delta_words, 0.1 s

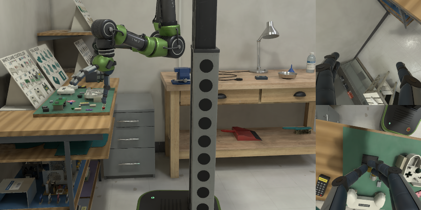R -354 383 2058, 0 100 0, 32 0 -95, 2, tips 0 -10 145, 12 6 146, -12 13 148. L -255 278 1258, -44 81 -39, 62 59 52, 126, tips 0 75 145, 12 -74 147, -12 -74 147. Base. Camera 474, 0 26 97, 100 1 0

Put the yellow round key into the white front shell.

R left 6 up 6 near 67 ccw 19 close 2t500504499i500500500m500495498 L right 0 B500500500
